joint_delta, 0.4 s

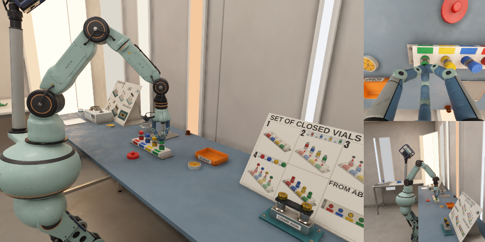R joints 40 27 106 7 42 -100, 358 -312 89, 1 -1 -100, 58 82 0, 0, tips 0 -6 146, 8 4 146, -4 5 146. Torso joints 287. Base. Camera -399 -1100 491, 72 63 -28, 66 -75 2

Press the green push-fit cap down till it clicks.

R499496501500507501500t500507496i490495494m510492494 T499 B500500500
